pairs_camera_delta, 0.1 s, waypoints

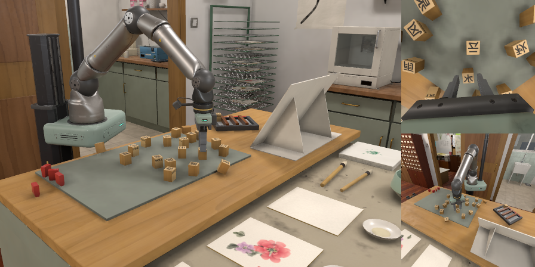R 6 42 1226, -1 95 30, -10 -30 95, 42. Base. Camera 468, 1 -95 -30

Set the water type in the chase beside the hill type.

position x=+0 y=+9 z=+3 rotation rx=+0.1 ry=+0.3 rz=+0.0 | base forward=+0 left=+0 turn_left=+0.0
